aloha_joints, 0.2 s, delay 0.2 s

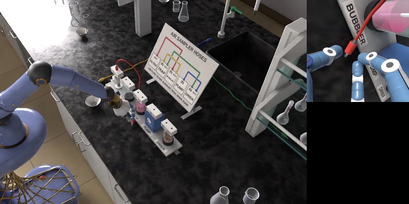R joints 33 42 13 98 -11 16 37, 612 -223 884, 42 -10 -90, 53 -78 33, 19, tips 0 -35 147, 8 4 147, -7 4 147. Torso joints 540. Base. Camera 111 -1092 2152, 39 52 -76, 80 -60 0
[0.584, 0.730, 0.226, 1.705, -0.199, 0.287, 0.648, 0.13, 0.000, -0.035, 0.147, 0.008, 0.004, 0.147, -0.007, 0.004, 0.147, 0.540, 0.000, 0.000, 0.000]

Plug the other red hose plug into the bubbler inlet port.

[0.592, 0.764, 0.232, 1.683, -0.198, 0.276, 0.640, 0.13, 0.000, -0.035, 0.147, 0.007, 0.004, 0.147, -0.007, 0.004, 0.147, 0.540, 0.000, 0.000, 0.000]
